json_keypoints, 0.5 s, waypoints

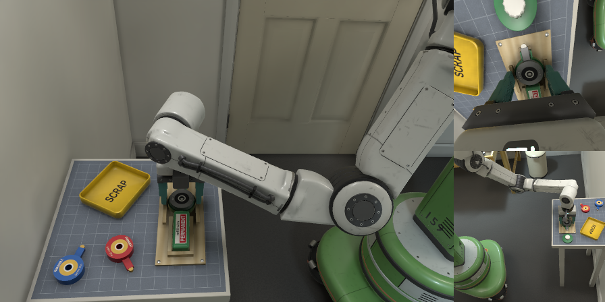R 757 -132 35, 0 0 -100, -96 26 0, 65. Base. Camera 885 380 674, -29 -67 -68, -94 33 8
{"arm": {"points": [757.3, -131.6, 154.7, 798.2, -143.4, 34.7, 716.1, -121.0, 34.7]}, "base": [0.0, 0.0, 0.000]}

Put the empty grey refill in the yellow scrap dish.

{"arm": {"points": [756.7, -132.5, 152.6, 786.6, -141.3, 32.6, 726.7, -125.0, 32.6]}, "base": [0.1, 0.0, 0.000]}
